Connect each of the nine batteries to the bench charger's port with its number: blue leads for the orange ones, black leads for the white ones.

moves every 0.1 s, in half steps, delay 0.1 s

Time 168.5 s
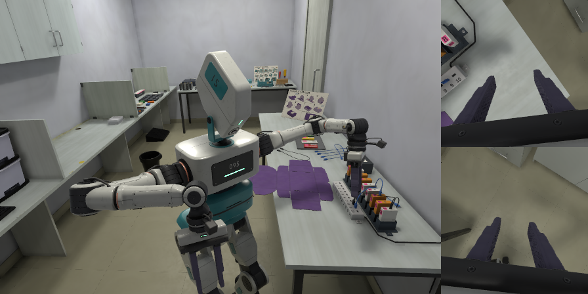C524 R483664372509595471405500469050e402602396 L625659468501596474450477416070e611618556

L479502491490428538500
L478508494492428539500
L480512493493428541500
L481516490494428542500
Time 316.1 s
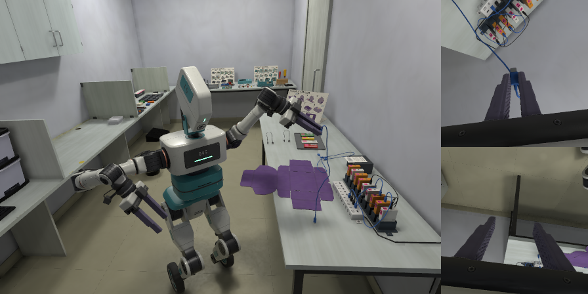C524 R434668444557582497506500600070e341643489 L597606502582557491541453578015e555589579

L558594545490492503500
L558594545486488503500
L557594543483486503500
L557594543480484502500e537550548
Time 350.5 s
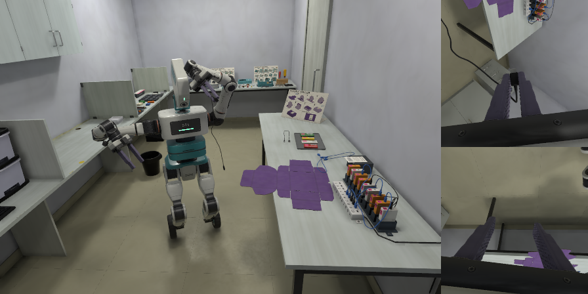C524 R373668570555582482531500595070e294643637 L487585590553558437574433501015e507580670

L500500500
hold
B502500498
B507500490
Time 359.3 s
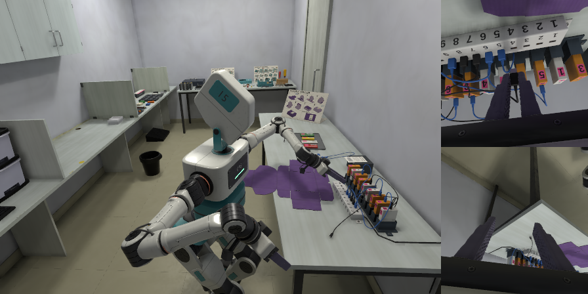C524 R535668399551582527454500589070e432642390 L650692544581559493509499600015e576636619

hold
hold
hold
hold
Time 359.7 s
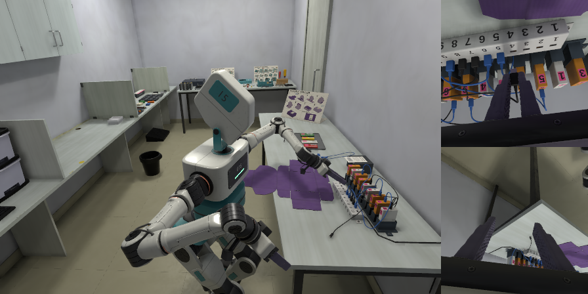C524 R535668399551582527454500589070e432642390 L651693544580559493509500600015e575637619

hold
L498500501
hold
L498500501
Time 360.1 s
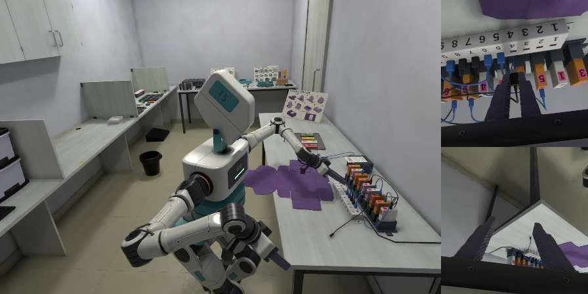C524 R535668399551582527454500589070e432642390 L650693544580559493509500600015e575637619

hold
hold
hold
hold
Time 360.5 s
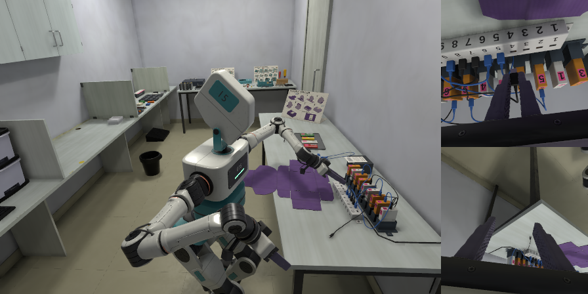C524 R535668399551582527454500589070e432642390 L650693544580559493509500600015e575637620

hold
hold
hold
hold
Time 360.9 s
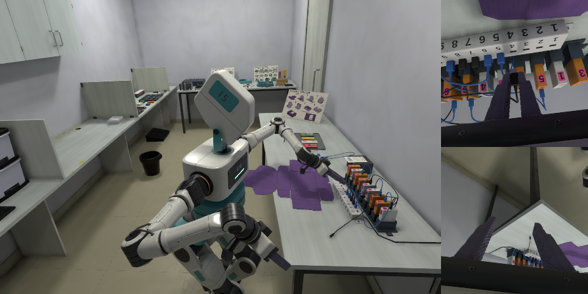C524 R535668399551582527454500589070e432642390 L650693544580559493509500600015e575637620

hold
hold
hold
hold
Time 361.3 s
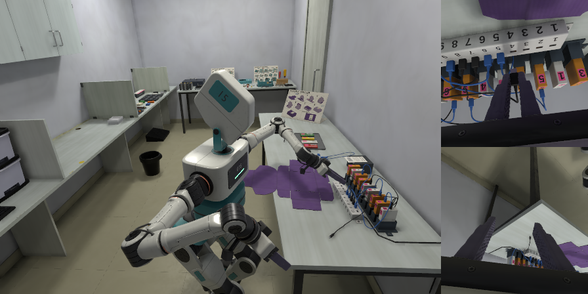C524 R535668399551582527454500589070e432642390 L650693544580559493509500600015e575637620

hold
hold
hold
hold
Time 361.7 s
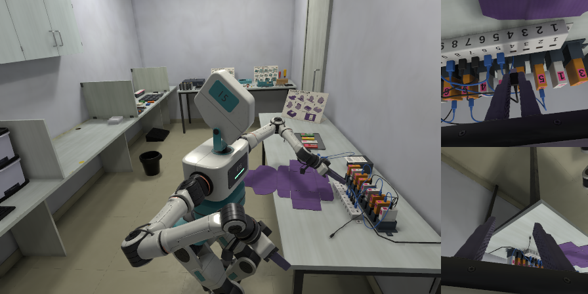C524 R535668399551582527454500589070e432642390 L650693544580559493509500600015e575637620

hold
hold
hold
hold
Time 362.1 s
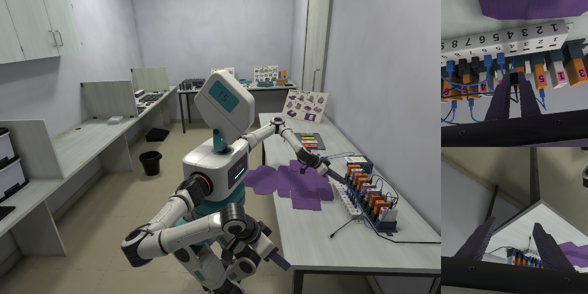C524 R535668399551582527454500589070e432642390 L650693544580559493509500600015e575637620

hold
hold
hold
hold
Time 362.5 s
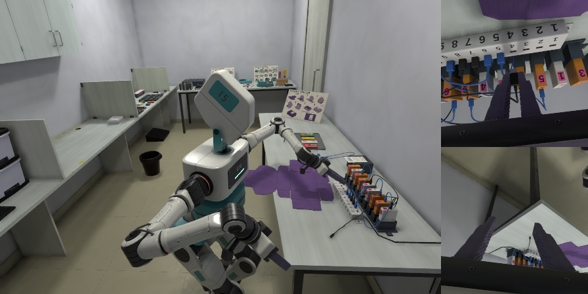C524 R535668399551582527454500589070e432642390 L650693544580559493509500600015e575637620

L503508501500498500500
L507516500
L513528502
L514534504
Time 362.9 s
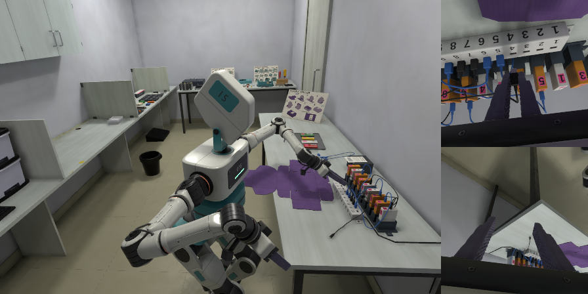C524 R535668399551582527454500589070e432642390 L651695544580559493508500600015e576637619

L513532502499500498500
L510528501e507516492
L505520501
L503514501500500500500
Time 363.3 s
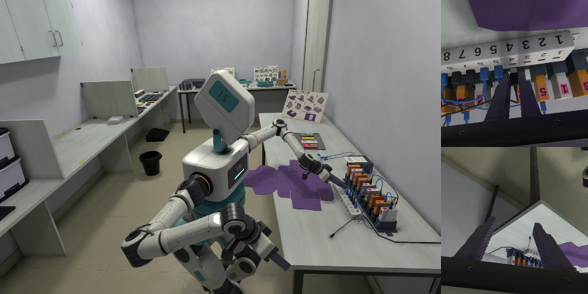C524 R535668399551582527454500589070e432643390 L654702545580559493508500600015e577639617

L500510500
L499512498
L500518500
L502524499
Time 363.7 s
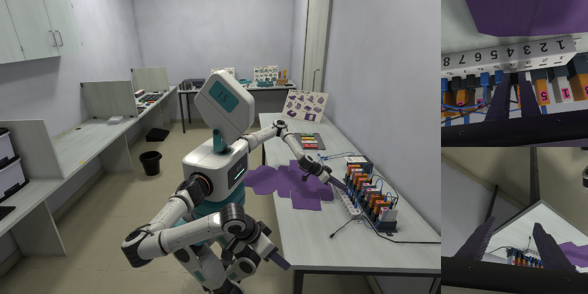C524 R535668399551582527454500589070e433643390 L654704545581559493508500600015e578640617

L502530499
L502534499
L503526501
L503512501
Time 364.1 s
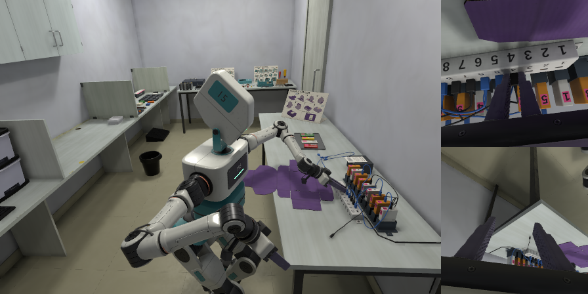C524 R535668399551582527454500589070e433643390 L654706545582557494507500600015e579641616

L502504499
L502496499
L502494499
hold
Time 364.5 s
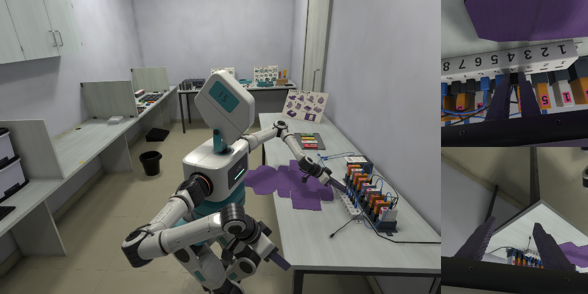C524 R535668399551582527454500589070e433643390 L654706545580559494508500600015e578641616

hold
L502494499499500498510
L502494499499500498503
L500496500
hold
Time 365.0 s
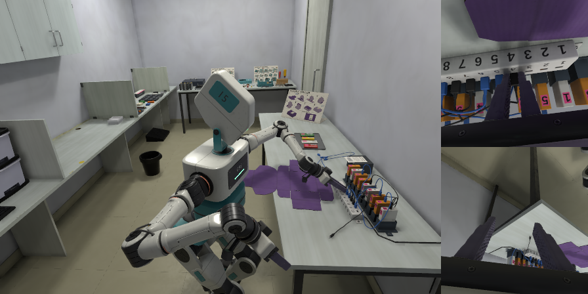C524 R535668399551582527454500589070e433643390 L654706545580560493508501600015e578641617

L494498497500500500500
L485494502
L474484503500500500504
L465470504
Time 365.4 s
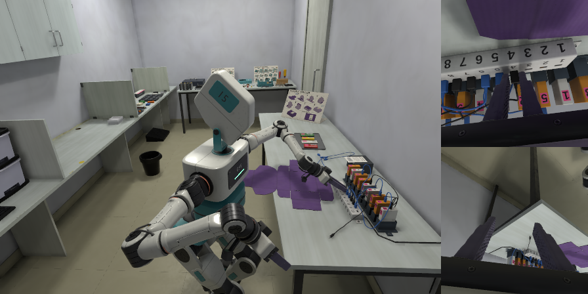C524 R535668399551582527454500589070e433643390 L652704545580559494507500600018e577641618

L458464499502496503500
L453466490501492511500
L452476468502484520500
L452490444501472534500
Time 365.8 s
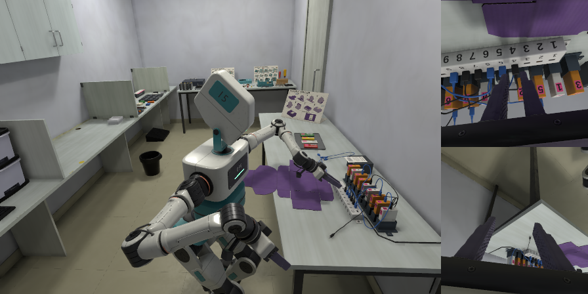C524 R535668399551582527454500589070e433643390 L644697544579562496505500600021e576639619

L452506419500462548500e566444370
L451518399496458562500e558454352
L449524386487458570540
L446526381477462573500
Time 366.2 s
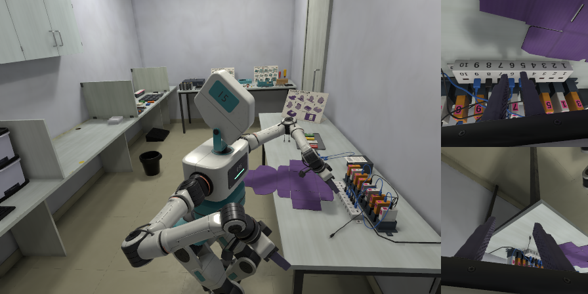C524 R535668399551582526454500589070e433643390 L634698528552584513479498598021e589629593

L447522383470466572500
L449518386465472571500
L453516389460476571500
L456512391456478569500
